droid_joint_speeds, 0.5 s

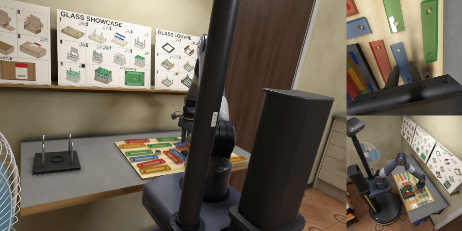R joints 28 48 84 0 47 59, 485 -227 25, 1 0 -100, 100 5 1, 29. Torso joints 527. Base. Camera -428 488 463, 80 -54 -26, -52 -84 14

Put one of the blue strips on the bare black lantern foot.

[-0.04, -0.13, 0.02, 0.00, 0.11, 0.05, 0.83, 0.000, 0.000, 0.000, 0.000]
